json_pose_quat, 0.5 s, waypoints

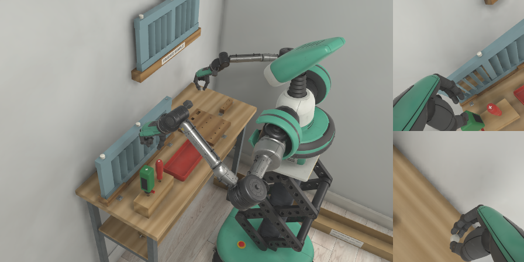R 596 -235 64, 0 0 -100, 98 21 0, 11, tips 14 32 125, 24 57 126, 7 59 125, -10 40 62, -21 39 56. L 404 479 318, -1 0 -100, -100 0 1, 24, tips 16 -27 124, 24 -66 126, 7 -66 125, -10 -40 66, -22 -39 60. Base. Camera -174 1272 1291, 34 -65 -68, -86 -50 6
{"right": {"position": [0.596, -0.235, 0.064], "rotation": [0.000, -0.628, -0.779, 0.000], "gripper": 0.011, "thumb": [0.014, 0.032, 0.125], "index": [0.024, 0.057, 0.126], "middle": [0.007, 0.059, 0.125], "ring": [-0.010, 0.040, 0.062], "little": [-0.021, 0.039, 0.056]}, "left": {"position": [0.404, 0.479, 0.318], "rotation": [0.003, 0.708, -0.706, -0.001], "gripper": 0.024, "thumb": [0.016, -0.027, 0.124], "index": [0.024, -0.066, 0.126], "middle": [0.007, -0.066, 0.125], "ring": [-0.010, -0.040, 0.066], "little": [-0.022, -0.039, 0.060]}, "base": [0.000, 0.000, 0.000]}

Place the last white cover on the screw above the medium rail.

{"right": {"position": [0.590, -0.135, 0.133], "rotation": [0.000, -0.661, -0.750, -0.001], "gripper": 0.000, "thumb": [0.016, 0.041, 0.122], "index": [0.023, 0.052, 0.124], "middle": [0.006, 0.055, 0.124], "ring": [-0.010, 0.041, 0.058], "little": [-0.021, 0.041, 0.052]}, "left": {"position": [0.405, 0.479, 0.318], "gripper": 0.025, "thumb": [0.015, -0.027, 0.125], "little": [-0.021, -0.039, 0.060]}}
